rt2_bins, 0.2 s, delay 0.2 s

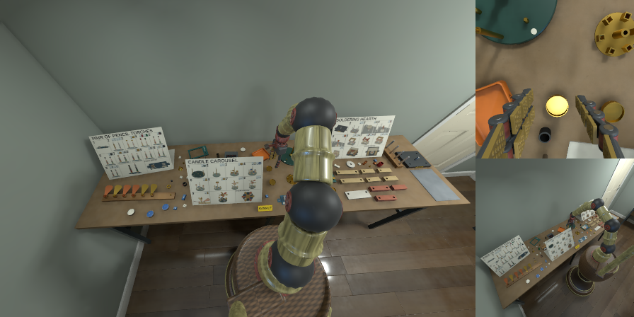R 546 -299 87, -1 0 -100, -99 13 1, 60. Base. Camera 48 160 938, 57 -22 -79, -36 -93 0

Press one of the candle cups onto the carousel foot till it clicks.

0 128 130 127 128 128 128 139 128 128 128
